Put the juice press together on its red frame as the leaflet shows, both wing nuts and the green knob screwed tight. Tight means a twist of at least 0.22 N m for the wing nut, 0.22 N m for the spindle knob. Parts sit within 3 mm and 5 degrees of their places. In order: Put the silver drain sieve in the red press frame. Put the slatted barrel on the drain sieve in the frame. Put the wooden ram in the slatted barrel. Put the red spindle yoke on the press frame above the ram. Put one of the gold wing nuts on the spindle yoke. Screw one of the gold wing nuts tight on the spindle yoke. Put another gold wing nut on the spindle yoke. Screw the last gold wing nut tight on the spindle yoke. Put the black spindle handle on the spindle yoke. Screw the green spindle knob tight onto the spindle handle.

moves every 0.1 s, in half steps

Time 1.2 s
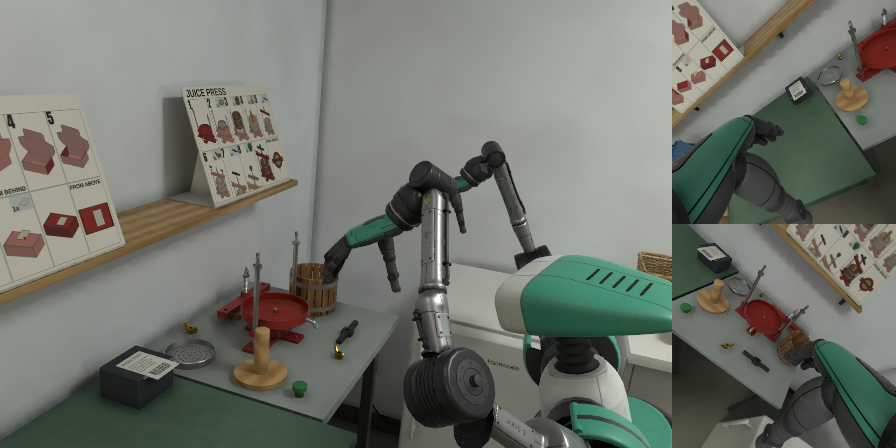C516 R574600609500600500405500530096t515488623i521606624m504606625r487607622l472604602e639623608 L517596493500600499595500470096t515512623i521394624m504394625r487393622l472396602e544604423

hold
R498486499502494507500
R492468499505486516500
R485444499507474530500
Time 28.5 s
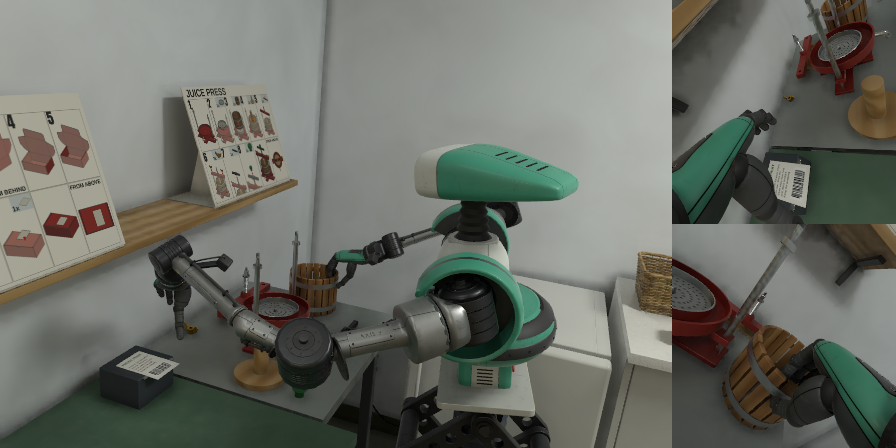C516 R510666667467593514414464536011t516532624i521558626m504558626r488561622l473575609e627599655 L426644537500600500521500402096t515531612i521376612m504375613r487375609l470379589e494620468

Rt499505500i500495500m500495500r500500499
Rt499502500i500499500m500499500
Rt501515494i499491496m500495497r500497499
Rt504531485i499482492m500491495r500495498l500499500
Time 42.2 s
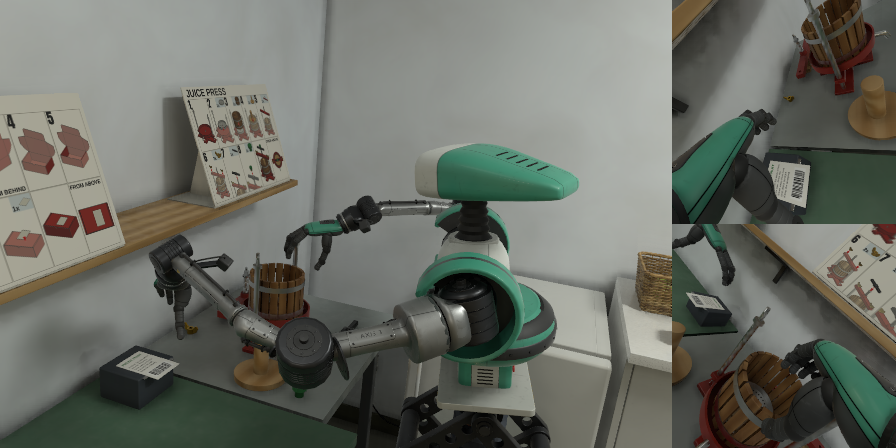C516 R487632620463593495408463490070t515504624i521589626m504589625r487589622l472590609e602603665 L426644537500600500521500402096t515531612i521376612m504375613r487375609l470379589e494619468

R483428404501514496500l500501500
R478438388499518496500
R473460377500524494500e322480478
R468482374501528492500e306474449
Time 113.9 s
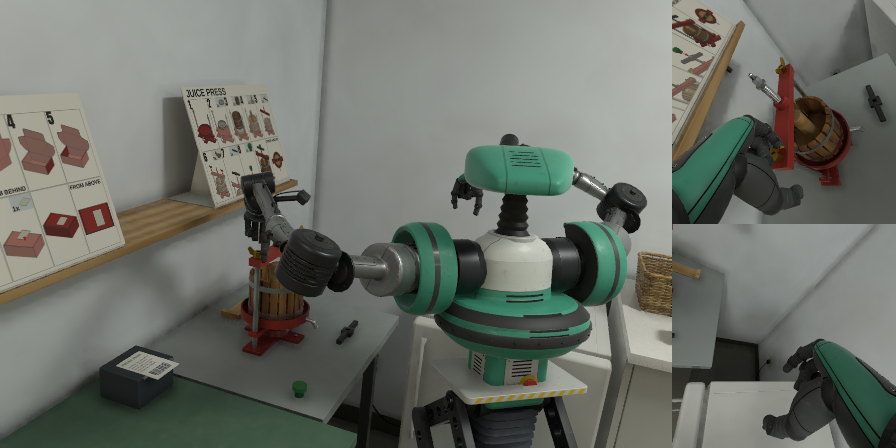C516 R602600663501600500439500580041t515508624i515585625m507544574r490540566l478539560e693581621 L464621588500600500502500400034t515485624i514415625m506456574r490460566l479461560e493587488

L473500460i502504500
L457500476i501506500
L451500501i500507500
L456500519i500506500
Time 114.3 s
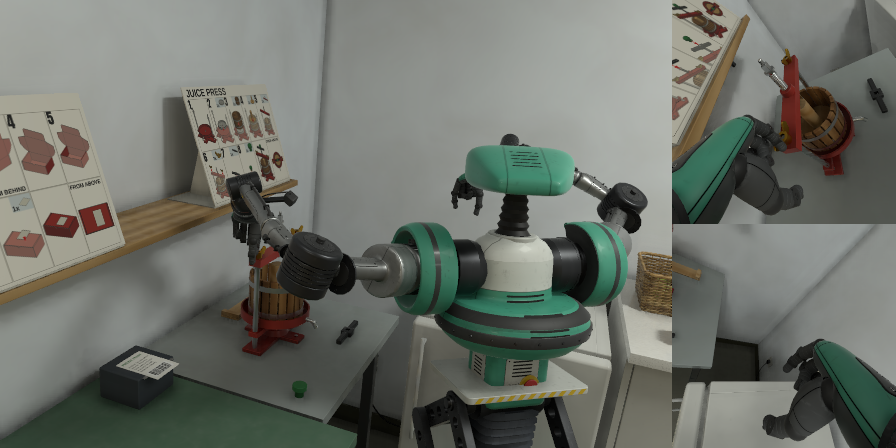C516 R602600662501600500439500580041t515508624i515585625m507544574r490540566l478539560e693581621 L456621584500600500501500400031t516485624i516422625m506456574r490460566l479461560e493588487

L471502518i499503500
L487502508
L497500501i498498500
hold
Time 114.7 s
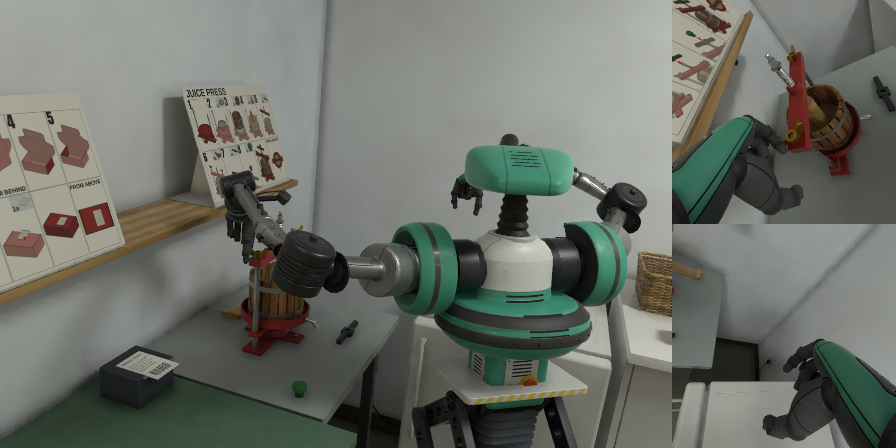C516 R602600662501600500439500580041t515508624i515585625m507544574r490540566l478539560e693581621 L454621586500600499502499400029t515485624i515425625m506456574r490460566l479461560e491588490

L501500504i499496501
L501500521i499495501
L506500540
L519500544i500495500
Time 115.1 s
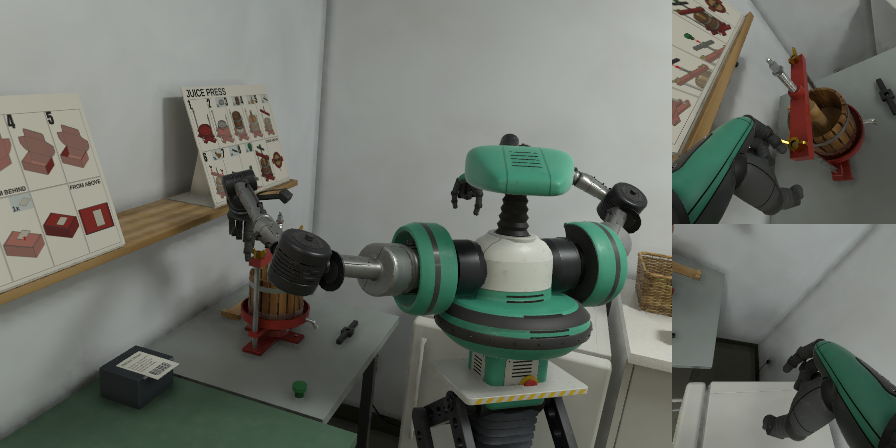C516 R602600662501600500439500580041t515508624i515585625m507544574r490540566l478539560e693581621 L454621591500600500502500400030t515485624i514423626m506456574r490460566l479461560e489588493

L536502533i500495500
L547502511i500494499
L548500488
L537498472
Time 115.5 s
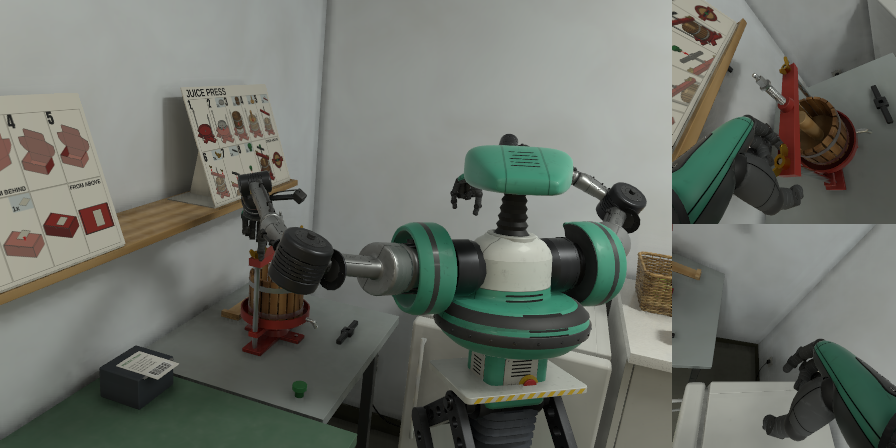C516 R602600663501600500439500580041t515508624i515585625m507544574r490540566l478539560e693581621 L463621592500600499502499400034t515485624i514416625m506456574r490460566l479461560e490587492

L521498463i501501500
L504498463i502504500
L494498468i502506500
L486500472i502508500
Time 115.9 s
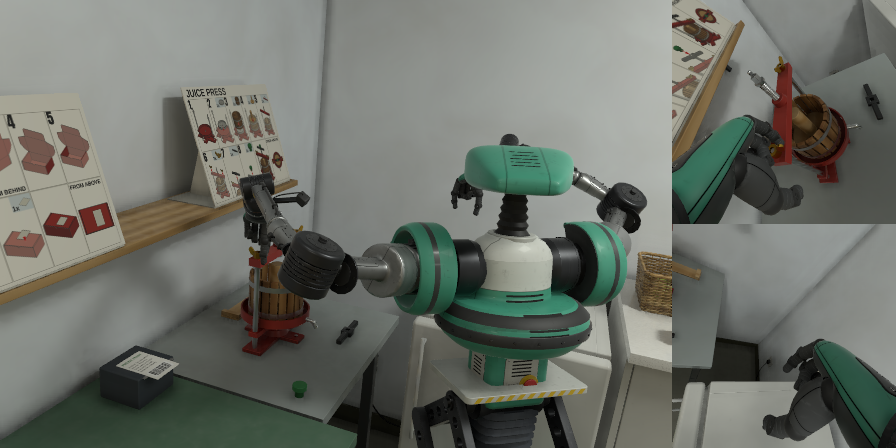C516 R602600663501600500440500580041t515508624i515585625m507544574r490540566l478539560e693581621 L464621586500600500502500400036t516485624i516411625m506456574r490460566l479461560e494587487

L483500475i501511500
Li499515500
L489500488i499518500
Li499521500
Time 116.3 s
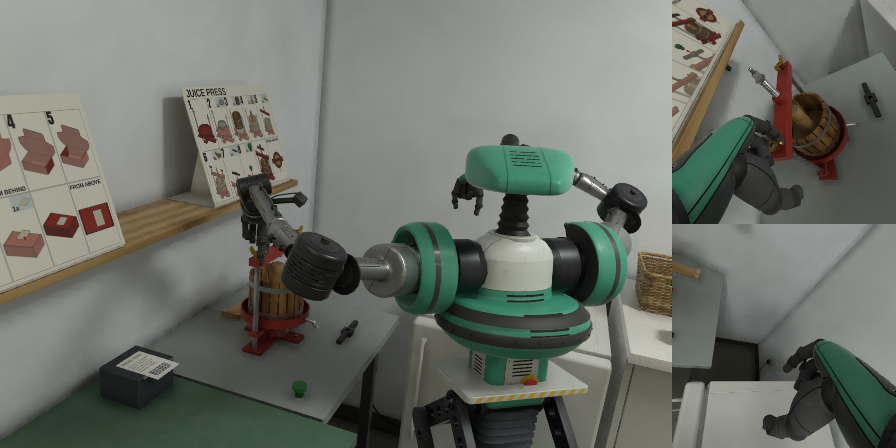C516 R602600663500600500440500580041t515508624i515585625m507544574r490540566l478539560e693581621 L463621585500600500501500400038t516485624i518409625m506456574r490460566l479461560e495588486

Li499523500
Li499525499
L491500489i498527498
Li498528497
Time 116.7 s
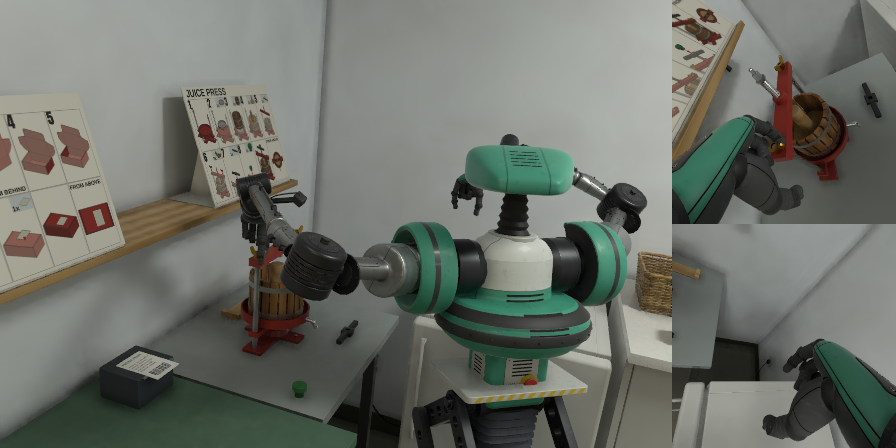C516 R602600663500600500440500580041t515508624i515585625m507544574r490540566l478539560e693581621 L463621585500600500500500400036t515485624i517411626m506456574r490460566l479461560e495588486

L489500484i499529497
L487500477i499530496
L485500474i500531496
L486500472i500533495
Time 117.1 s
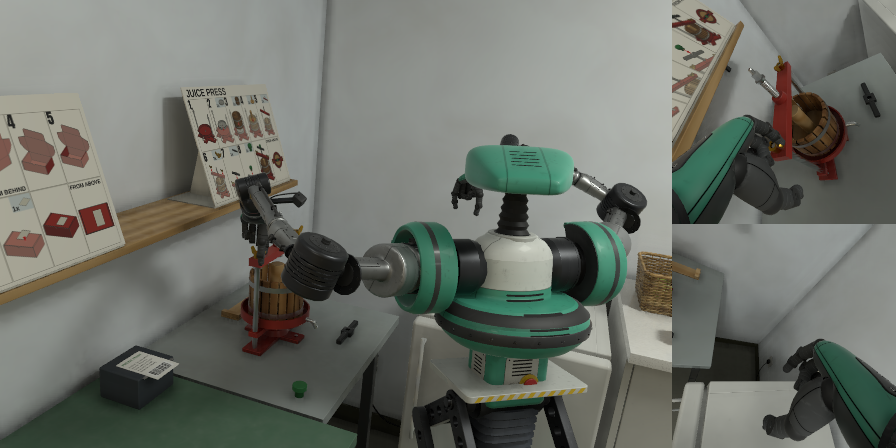C516 R602600664500600500440501580041t515508624i515585625m507544574r490540566l478539560e693581621 L463621584500600500500500400036t515485624i516412626m506456574r490460566l479461560e495588485

L485500474i500535494
Li500537494
Li501538493
Li502539492
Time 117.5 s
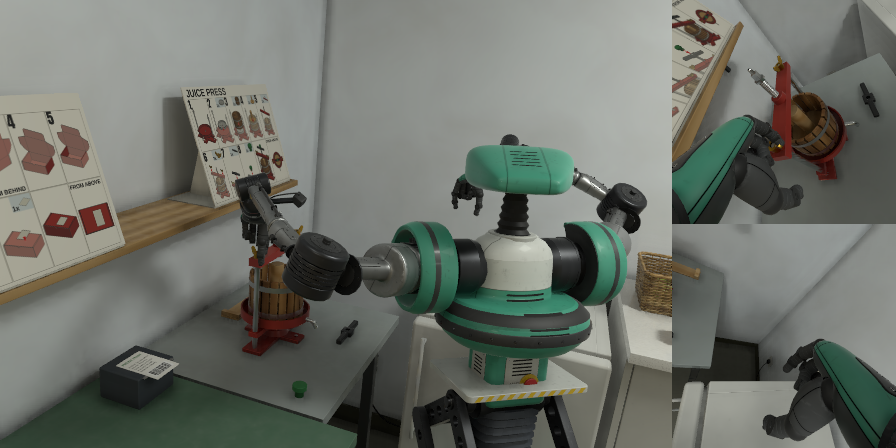C516 R602600664500600500440501580041t515508624i515585625m507544574r490540566l478539560e693581621 L463621584500600500499500400036t515485624i515412625m506456574r490460566l479461560e495588485

hold
Li502539492
Li502539492
hold
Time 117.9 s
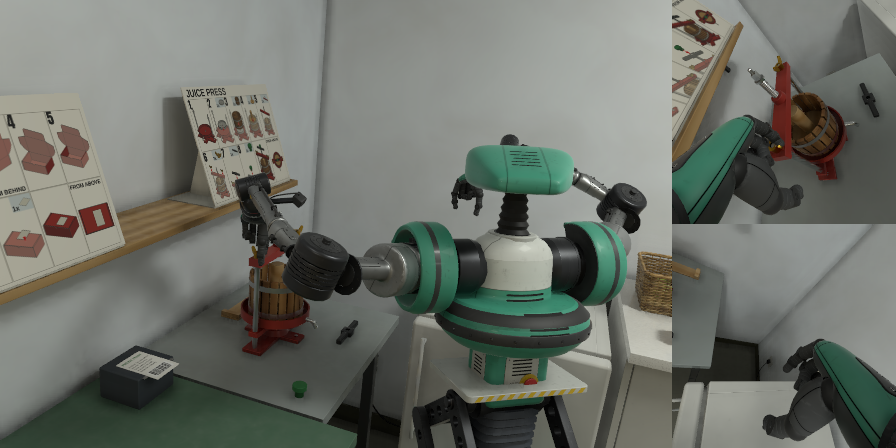C516 R602600664500600500439501580041t515508624i515585625m507544574r490540566l478539560e693581621 L463621584501600500499500400036t515485624i514413625m506456574r490460566l479461560e495588485

hold
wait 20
L496500494t500508501i502533495
L506498513
L508492515
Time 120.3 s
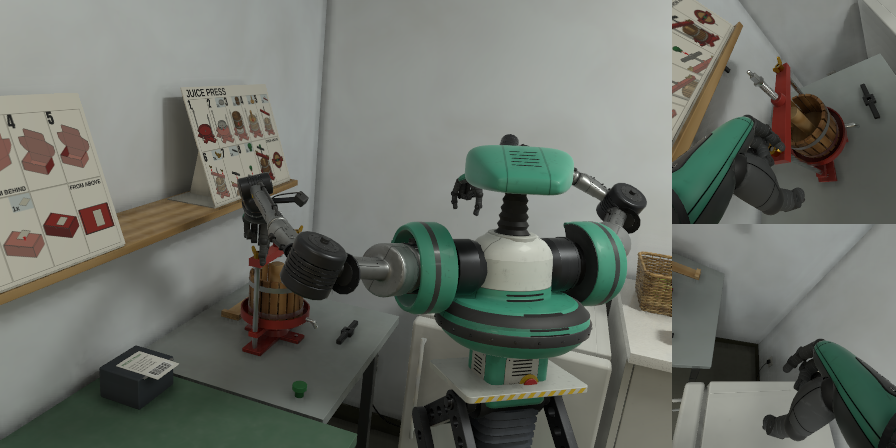C516 R602600663500600500439500580041t515508624i515585625m507544574r490540566l478539560e693581621 L464621586500600500500500400036t515491625i514423625m506456574r490460566l479461560e494588486

L504482512i502521495
L500460506i500508497
L506446508500496500500t500500499i498481504
L520448515499490497500i498473505
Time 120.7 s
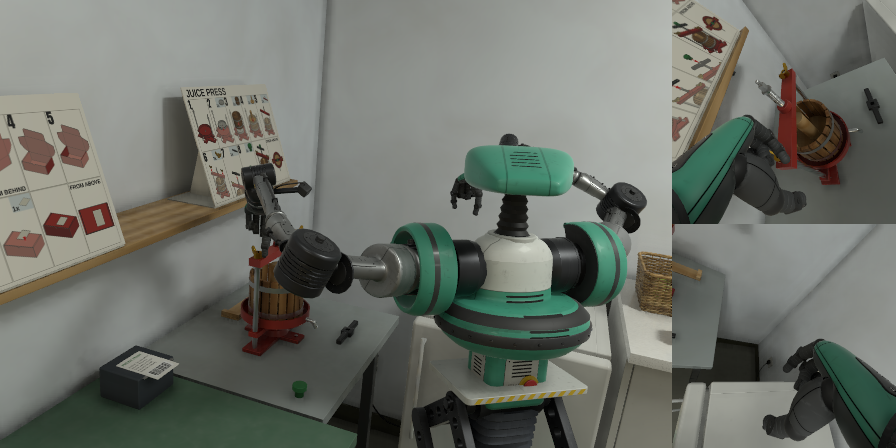C516 R601600662501600500439500579041t515508624i515585625m507544574r490540566l478539560e693581621 L465614588500600500502500400030t515493625i516439622m506456574r490460566l479461560e492587489

L540462526499482496500i499475503
L567486541500472494500
L588506554502462492500
L596524565503456490500i500498500
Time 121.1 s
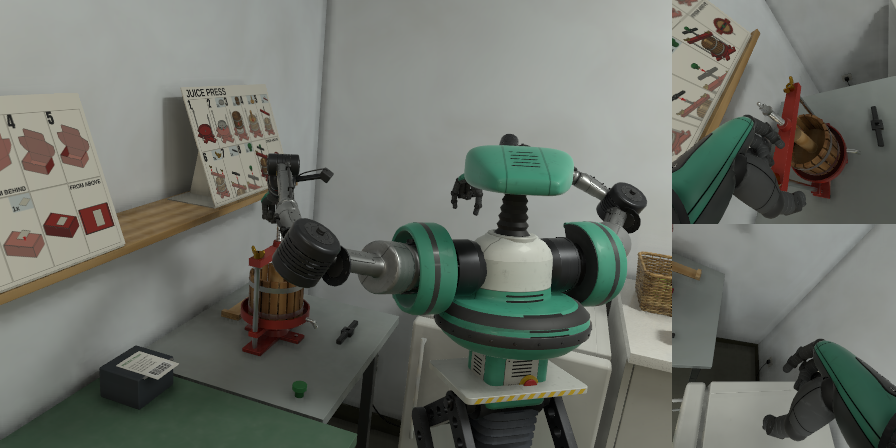C516 R602600662501600500439500580041t515508624i515585625m507544574r490540566l478539560e693581621 L477610596504600500521499402042t515493624i515414625m506456574r490460566l479461560e492582491

L595536571504454489500
L585552576506452489500
L572560576508452490500e463480574
L551558563508460490500
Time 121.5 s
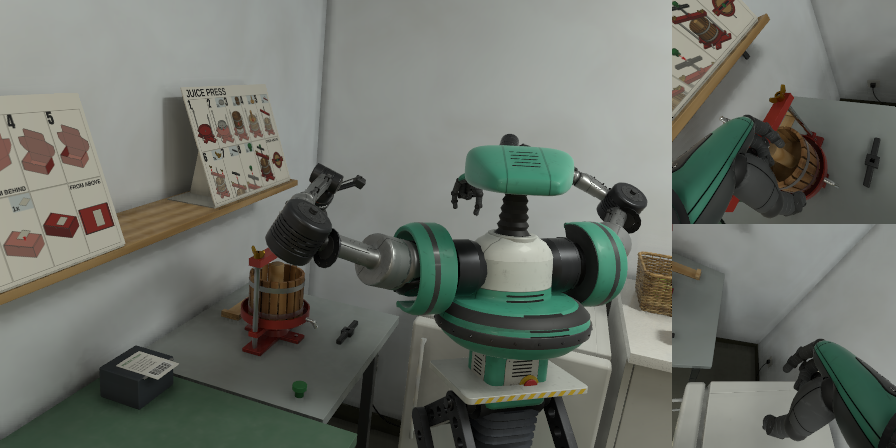C516 R602600662501600500439500580041t515508624i515585625m507544574r490540566l478539560e693581621 L495620611509599504551499414043t516493624i515413625m506456574r490460566l479461560e486577503

L535550547507468492500e460524571
L527542540506472496500e455548572
L524540537503474497500e461546574
L520542536503474497500e481504563
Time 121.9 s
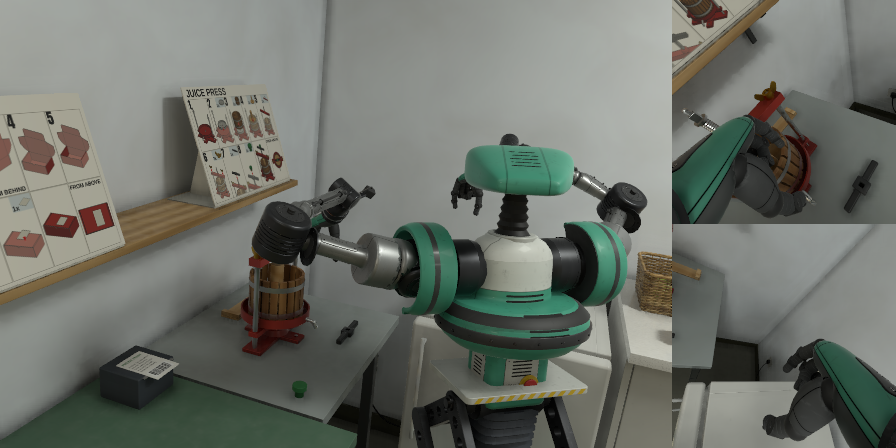C516 R602600662501600500439500580041t515508624i515585625m507544574r490540566l478539560e693581621 L502629620511599510568499426043t516493624i515413625m506456574r490460566l479461560e478584518

L518542535503474497500e504452558
L522540537503476497500
L524542535503476497500
L528560543505468497500
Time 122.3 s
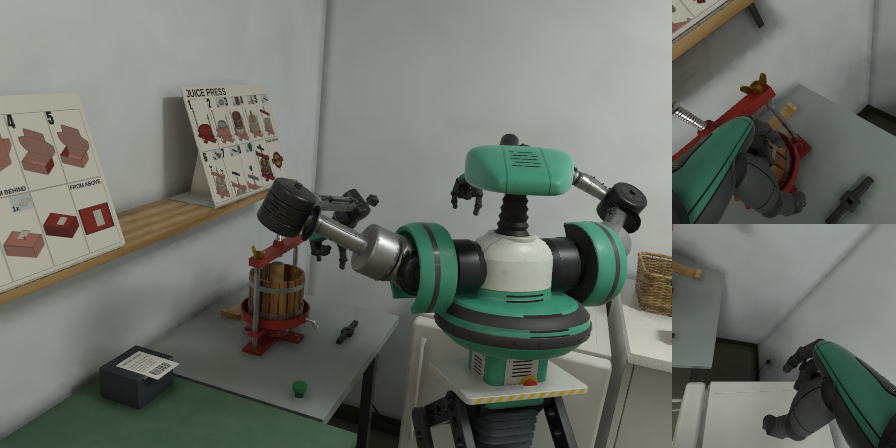C516 R602600662501600500439500580041t515508624i515585625m507544574r490540566l478539560e693581621 L506638627511598513580500439043t515493624i515413625m506456574r490460566l479461560e480572531

L535582554508458496500
L542594545508460494500
L543592523508468494500e517518609
L535582482510480495500e486552554
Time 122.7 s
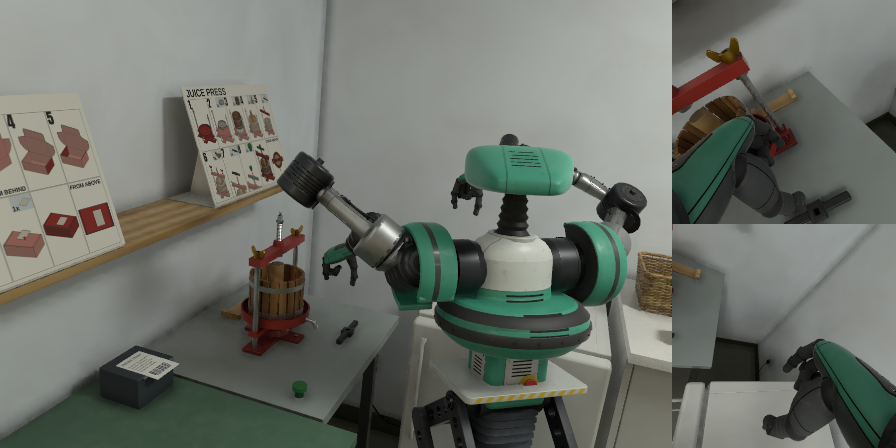C516 R602600663501600500439500580041t515508624i515585625m507544574r490540566l478539560e693581621 L514655636509597520592500462043t515493624i515413625m506456574r490460566l479461560e487566557

L525574449512492496500e474556515
L521572437509502497500e479542501
L520576445507506498500e484538510
L518574470505506497500e494538525
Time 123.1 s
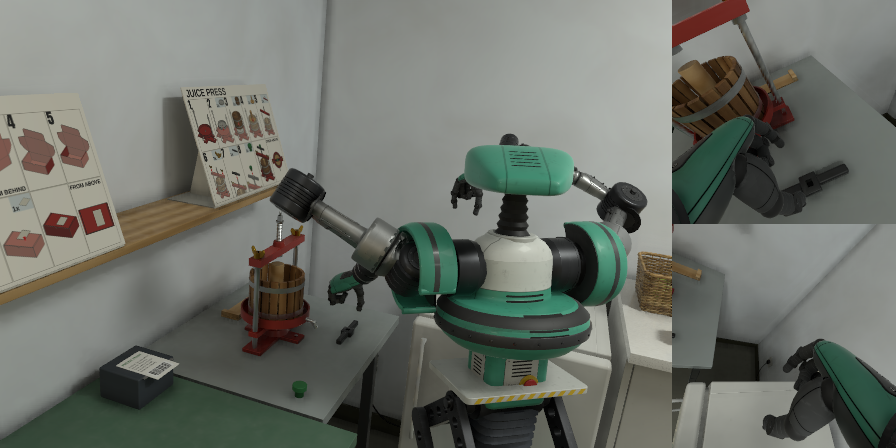C516 R602600662501600500439500580041t515508624i515585625m507544574r490540566l478539560e693581621 L518671625511596527593500463043t515493624i515413625m506456574r490460566l479461560e483576560

L512562496e501528534
L507538504
hold
L500500500
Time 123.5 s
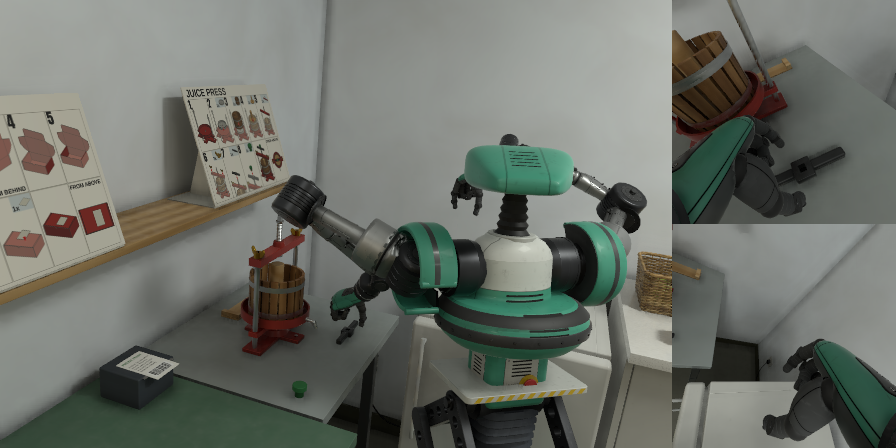C516 R602600663501600500439500580041t515508624i515585625m507544574r490540566l478539560e693581621 L520679625512595528592500462043t515493624i515413625m506456574r490460566l479461560e484580566

hold
Lt499498500i500503500
L499516508t499494500i500506500
L501536517t500494500e504528527
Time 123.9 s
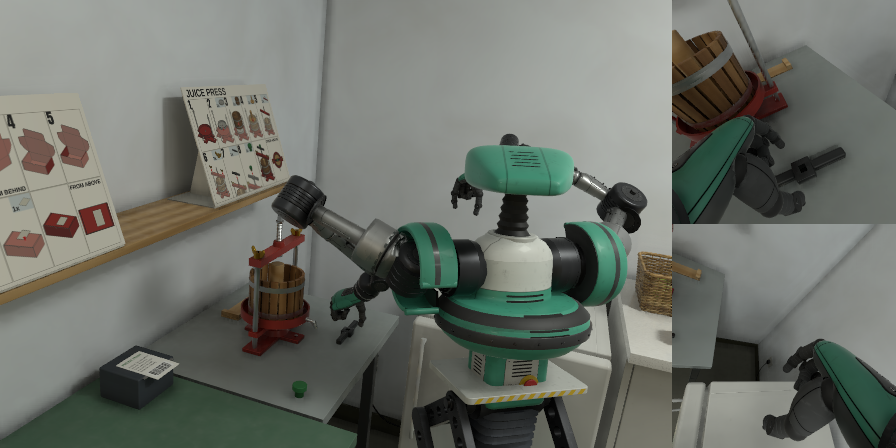C516 R602600662501600500439500580041t515508624i515585625m507544574r490540566l478539560e693581621 L520680625512595528592500462040t515491624i515416625m506456574r490460566l479461560e484581567

L502548520t500495500i500506500e503548530
L503546516t500496500i500505500e500542525
L504528508t500497500i500505500
L503510503502500501500t500497500i500505500
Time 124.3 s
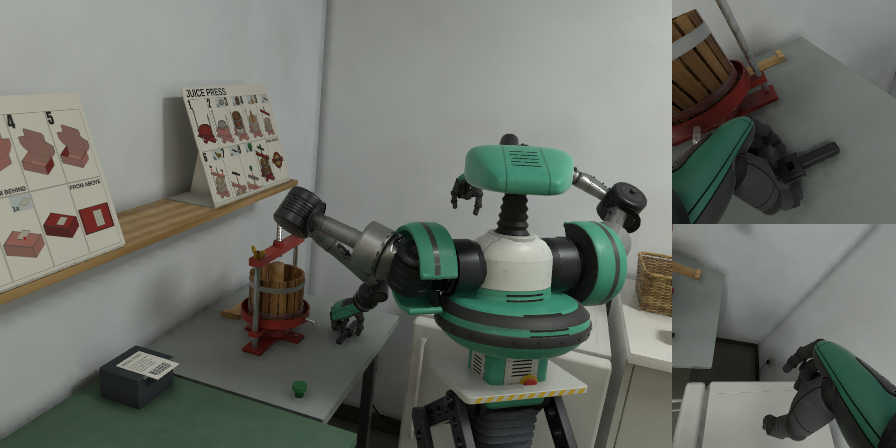C516 R602600663501600500439500580041t515508624i515585625m507544574r490540566l478539560e693581621 L521689629512595528592500462031t515485624i515423625m506456574r490460566l479461560e485588572

Lt500497500i500505500
Lt500496500i500505500
Lt500496500i500504500
Lt500496500i500504500
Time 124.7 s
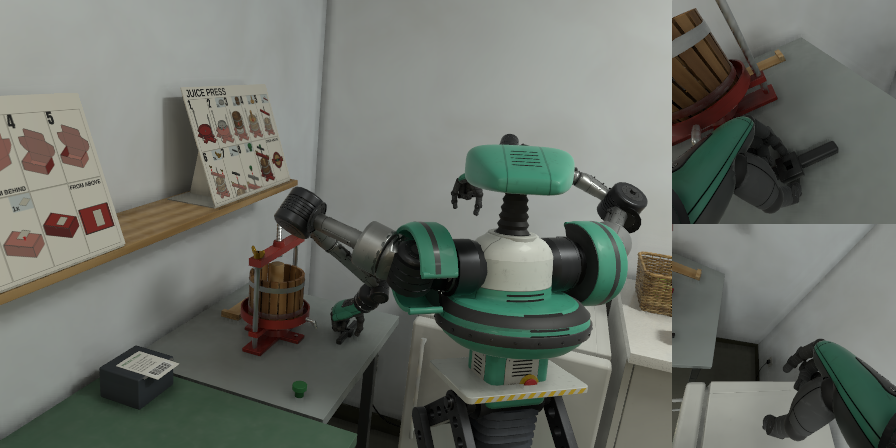C516 R602600662501600500439500580041t515508624i515585625m507544574r490540566l478539560e693581621 L521689629511595528592500462024t515481624i515428625m506457574r490460566l479461560e485588572

Lt500496500i500504500
Lt500496500i500504500
Lt500496500i500504500
Lt500496500i500505500
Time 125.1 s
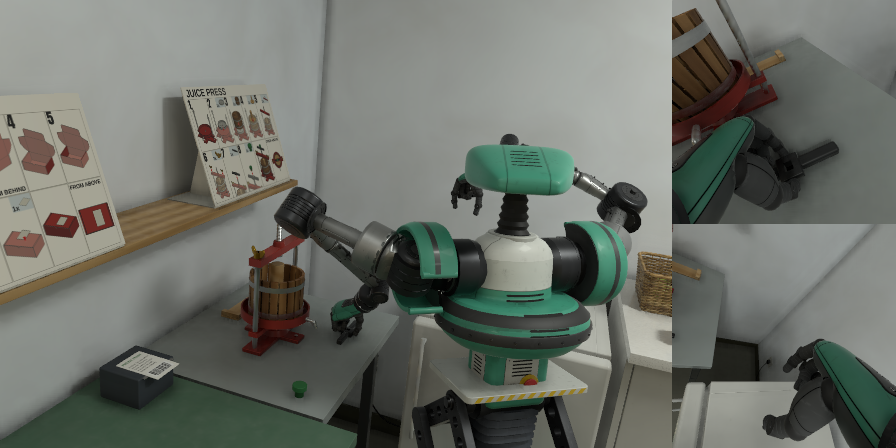C516 R602600662501600500439500580041t515508624i515585625m507544574r490540566l478539560e693581621 L521689629511595528592500462017t515477624i515432626m506457574r490460566l479461560e485588572

Lt500499500i500501500
Lt501492499i501508498m500500499r500500498l500500498
Lt501485496i502516495m500500497r500500497
Lt502481495i503519494l501500497
Lm500500497r500500497l501499497
Lt502481495i503520494m500500497r500500497
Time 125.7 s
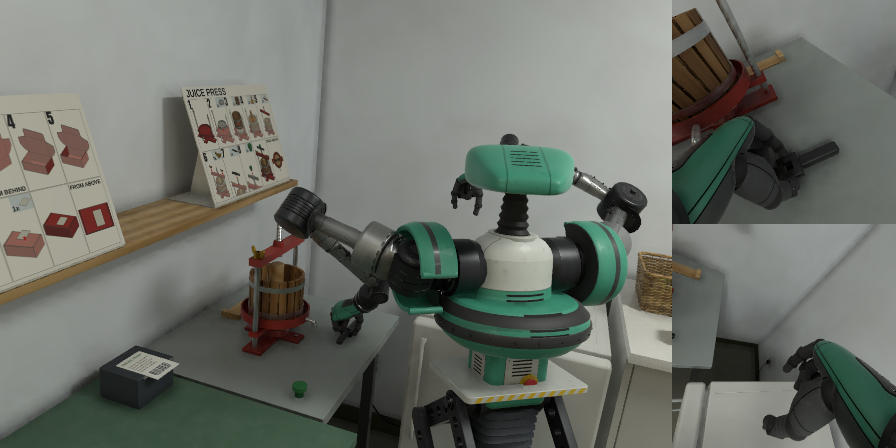C516 R602600662501600500439500580041t515508624i515585625m507544574r490540566l478539560e693581621 L521689629512595528592500462015t515475624i516434625m506456571r490460563l479461557e485588572

L500498500m500500497r500500497l501500498
L500482500m500500497r500500497l500500498
L500462500t502480495i503519494m500500497l500500498
L496438499m500500497r500499497l500500498
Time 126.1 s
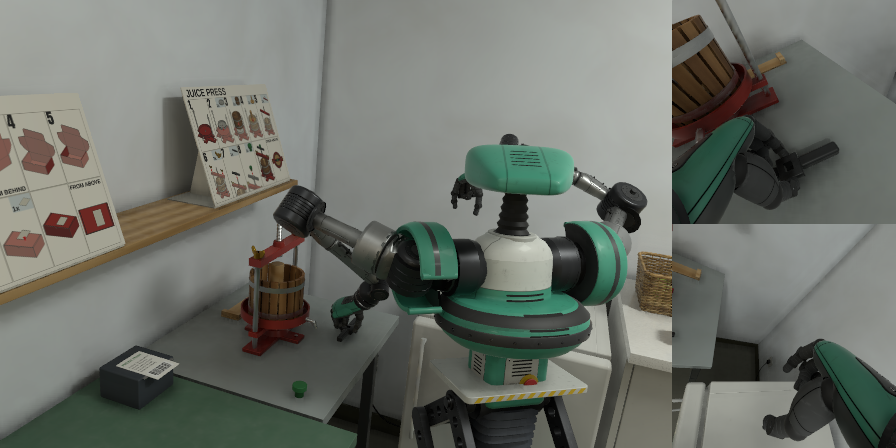C516 R602600663501600500439500580041t515508624i515585625m507544574r490540566l478539560e693581621 L521686629512595529592500462015t515475624i515434625m506456567r490460560l479460554e484586571

L492422498m500500497l500499498
L484402499500502500500
L475388500m500499498r500499498l500499498
L466380500500502500500
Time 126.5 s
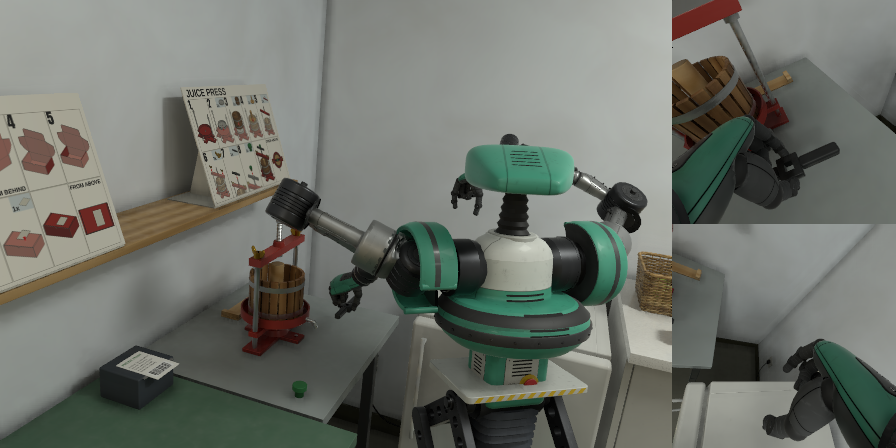C516 R602600663501600500439500580041t515508624i515585625m507544574r490540566l478539560e693581621 L518667629512595529592500461015t515475624i516434625m507456564r490459558l479459552e480579556

L465380499
L463380498500502500500m500499499r499499499l500499499
L461380498
L458380495500502500500
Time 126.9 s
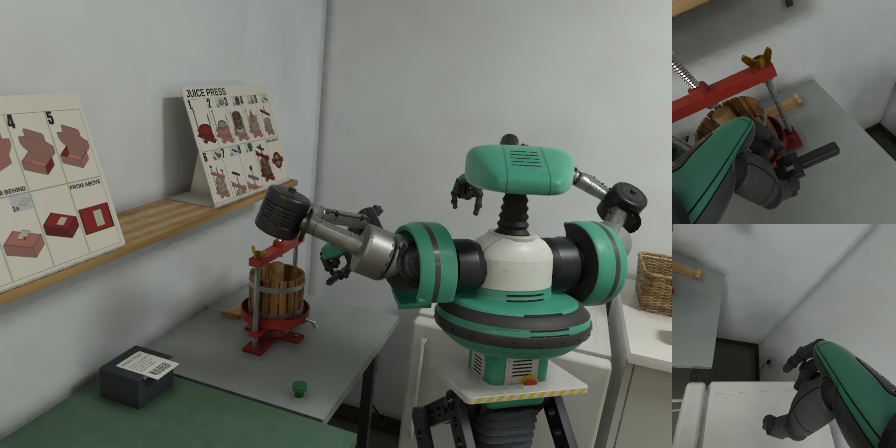C516 R602600662501600500439500580041t515508624i515585625m507544574r490540566l478539560e693581621 L510642629512595529592500460016t515475624i516434625m506455563r490458556l478458551e477580538

L456382494
L452384493
L450384492
L450384492
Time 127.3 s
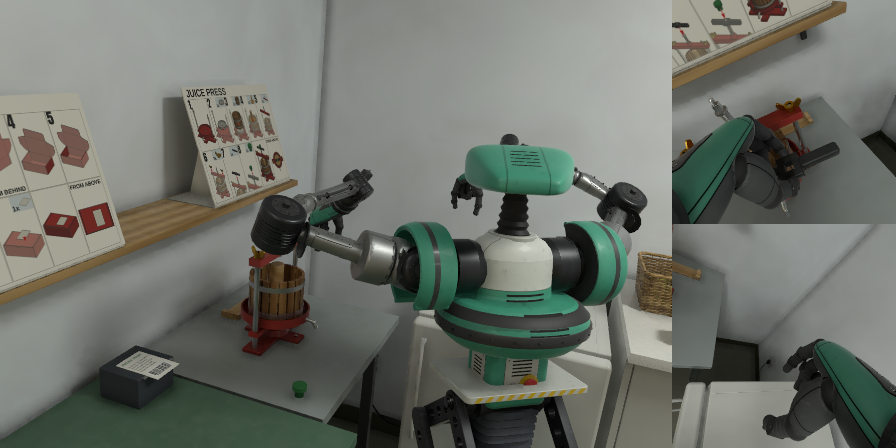C516 R602600662501600500439500580041t515508624i515585625m507544574r490540566l478539560e693581621 L501619627513595529591500460016t515475624i516434625m506455563r490458556l478458551e476583529

L448386491
L436396490
L422408487499498502500
L410428485
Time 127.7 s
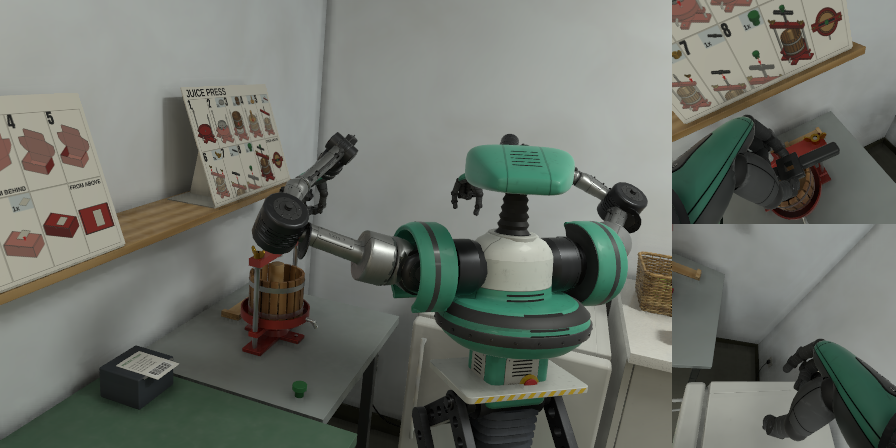C516 R602600662501600500439500580041t515508624i515585625m507544574r490540566l478539560e693581621 L488597626512595528592500460016t515475624i516434625m506455563r490458556l478458551e477581526

L404448483500496500500
L416476487500496500500
L436500490
L462522494
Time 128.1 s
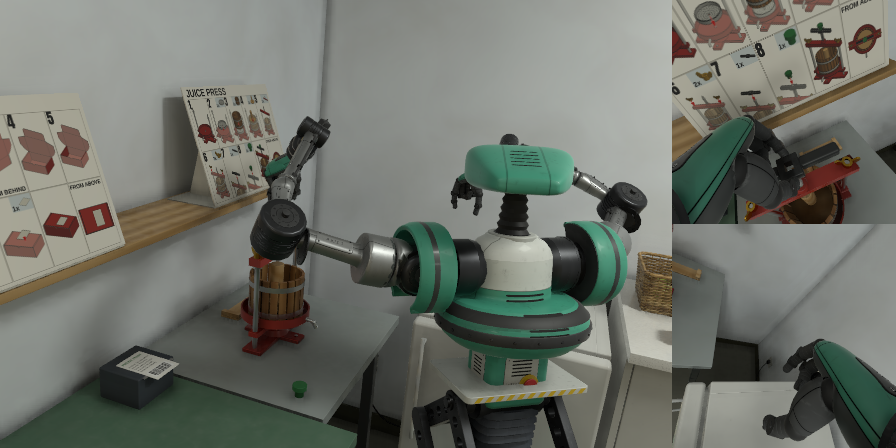C516 R602600662501600500439500580041t515508624i515585625m507544574r490540566l478539560e693581621 L471591623512595528592499462016t515475624i516434625m506455563r490458556l478458551e476585524

L484532497
L496526501
hold
L502500501500498500500
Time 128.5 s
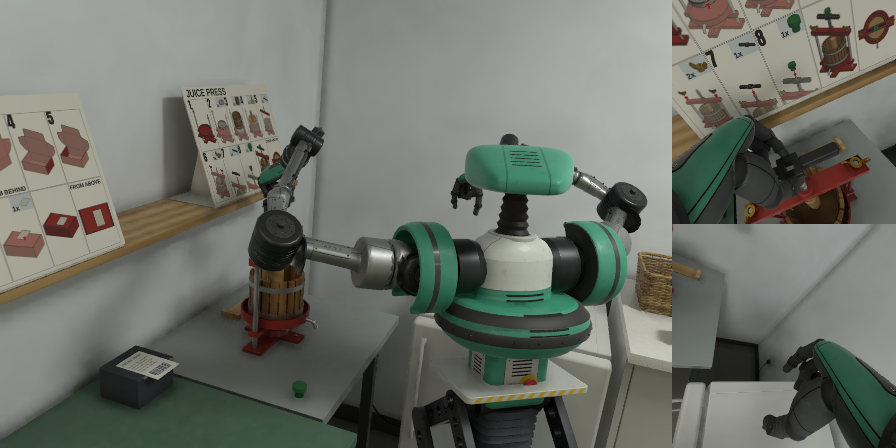C516 R602600662501600500439500580041t515508624i515585625m507544574r490540566l478539560e693581621 L469596623512595528592500462016t515475624i516434625m506455563r490458556l478458551e475590524

hold
hold
hold
L501502498
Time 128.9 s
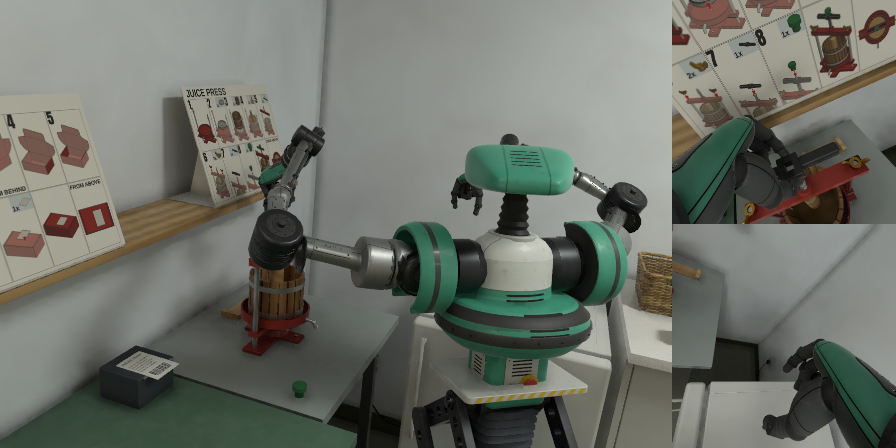C516 R602600662501600500439500580041t515508624i515585625m507544574r490540566l478539560e693581621 L469596623512595528593500462016t515475624i516434625m506455563r490458556l478458551e475589524

L501506498502498501500
L503510499
L503510499
L503510499
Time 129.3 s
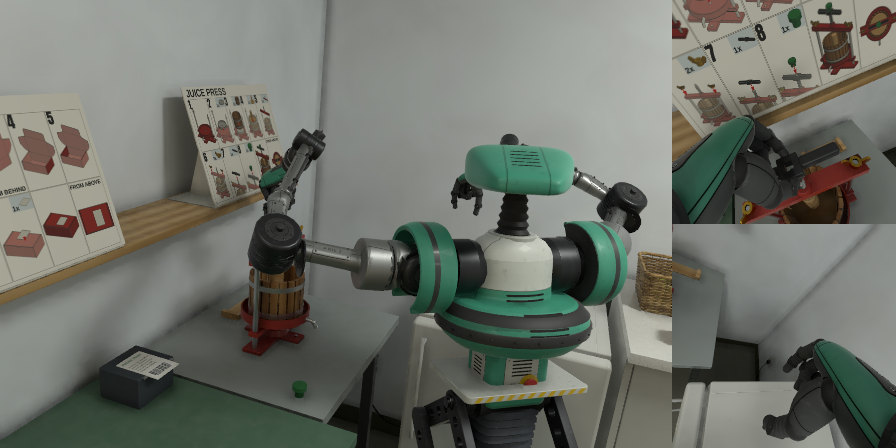C516 R602600662501600500439500580041t515508624i515585625m507544574r490540566l478539560e693581621 L469598623511595529593500463016t515475624i516434625m506455563r490458556l478458551e475591524

L500510500
L500510500
L500510500
L500510500
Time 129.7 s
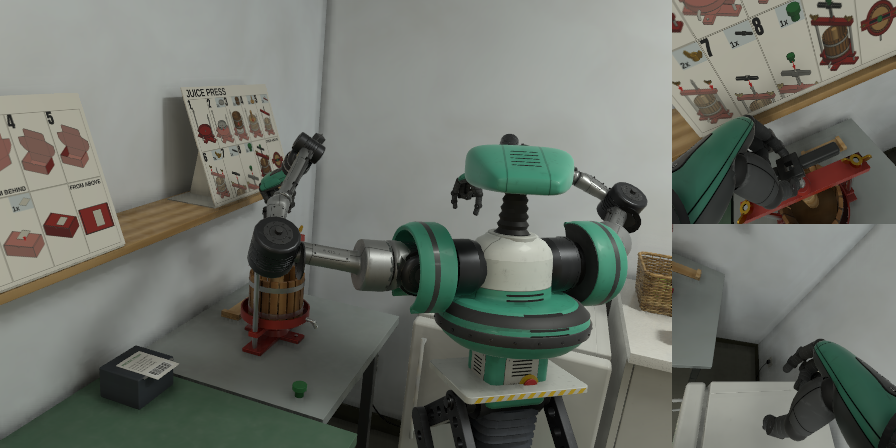C516 R602600662501600500439500580041t515508624i515585625m507544574r490540566l478539560e693581621 L469600623511595529593500463016t515475624i516434625m506455563r490458556l478458551e475593523

L500510500
L501510498
L501510498
L500510500
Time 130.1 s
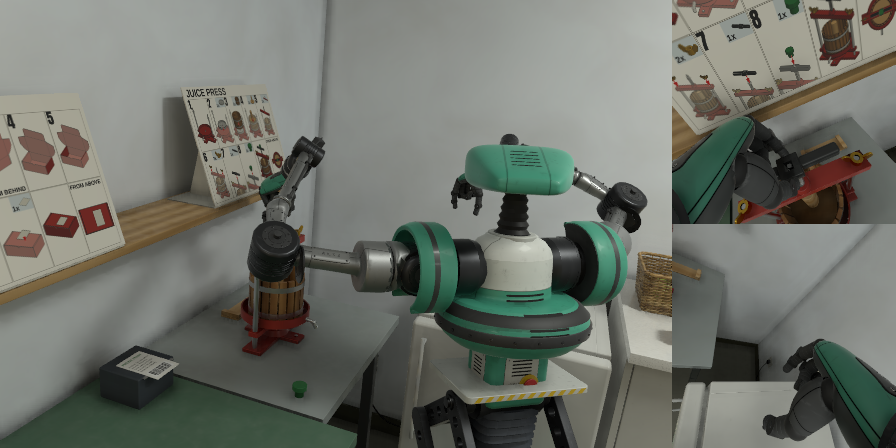C516 R602600662501600500439500580041t515508624i515585625m507544574r490540566l478539560e693581621 L469602623511595529593501463016t515475624i516434625m506455563r490458556l478458551e474595523

L500510500
L500512500
L500510500
L500510500
